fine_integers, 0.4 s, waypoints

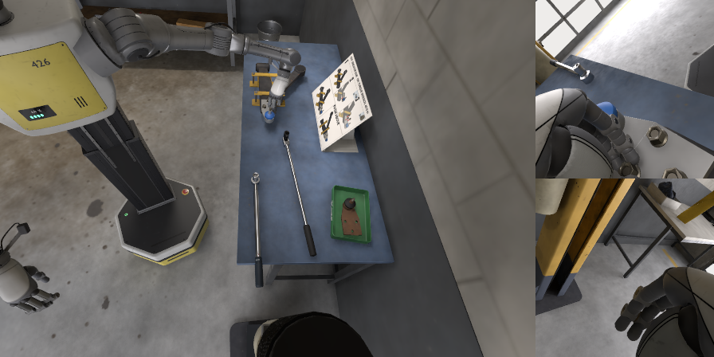R 485 -226 194, 0 0 -100, 99 17 0, 43, tips 14 21 134, 25 81 135, 7 80 136, -11 81 131. L 5 771 93, 0 0 -100, -67 74 0, 9, tips 17 -39 133, 25 -64 134, 6 -64 135, -11 -47 60. Base. Camera 826 249 1025, -42 28 -87, 45 89 7
48518,-22567,19371,20226,24031,17,4306,1372,2103,13408,2505,8051,13503,653,8007,13553,-1129,8105,13093,488,77086,9317,-11356,29255,38,929,1664,-3857,13346,2511,-6401,13425,585,-6410,13500,-1059,-4669,6028,0,0,0

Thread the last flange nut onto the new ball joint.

48531,-22541,19363,20230,24034,17,4322,1350,2013,13451,2507,8047,13505,655,8000,13554,-1132,8100,13095,586,77213,9314,-10298,29674,-2,0,1567,-5726,12647,2402,-5561,13108,579,-5262,12989,-1057,-4601,6062,7,-3,-3
